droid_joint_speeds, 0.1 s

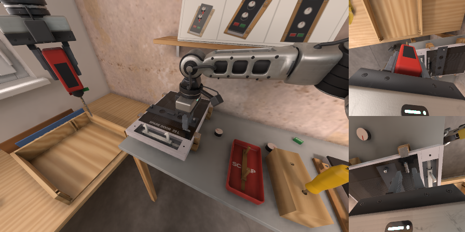R joints 104 21 -101 94 -78 84 7, 443 -48 127, 1 0 -100, -89 46 0, 27. L joints 138 47 -119 83 -61 102 -109, 451 302 310, 0 0 -100, 65 -76 0, 42. Torso joints 393. Base. Head 0 40. Camera 125 0 426, 76 0 -64, 0 -100 0

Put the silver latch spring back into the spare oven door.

[-0.15, -0.01, -0.09, 0.02, -0.14, -0.14, 0.02, 0.75, -0.01, 0.00, 0.00, -0.01, 0.00, 0.00, 0.00, 0.71, 0.000, 0.000, 0.000, 0.00, 0.00, 0.00]
